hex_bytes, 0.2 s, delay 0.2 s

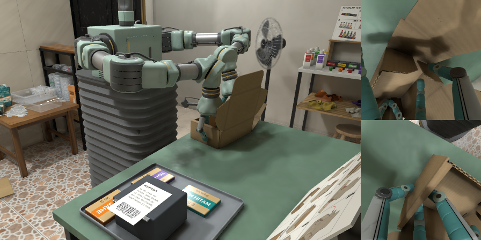R 107 424 895, 2 100 2, 70 -3 71, 7, tips 0 -23 145, 5 -3 148, -5 -3 147. L 235 401 1028, 26 93 -27, 92 -15 36, 95, tips 0 26 147, 98 -57 127, -23 -14 146. Base. Camera 454, 0 38 93, 100 -1 0

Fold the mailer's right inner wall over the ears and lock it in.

800800800800800800D148008008008008008008008008007FF7A56AD80080080054E800800800800800800800800800800800800
